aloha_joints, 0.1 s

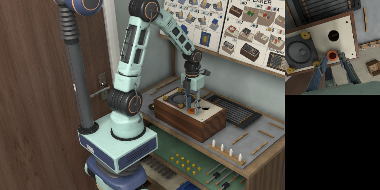R joints -9 19 -13 125 7 36 -9, 411 -13 141, 0 0 -100, 1 -100 0, 39. Torso joints 378. Base. Camera -675 -999 1090, 54 67 -51, 75 -65 -7
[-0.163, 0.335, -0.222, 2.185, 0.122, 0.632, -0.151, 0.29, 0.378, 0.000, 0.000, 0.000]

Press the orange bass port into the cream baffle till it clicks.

[-0.166, 0.322, -0.224, 2.188, 0.117, 0.641, -0.147, 0.22, 0.378, 0.000, 0.000, 0.000]
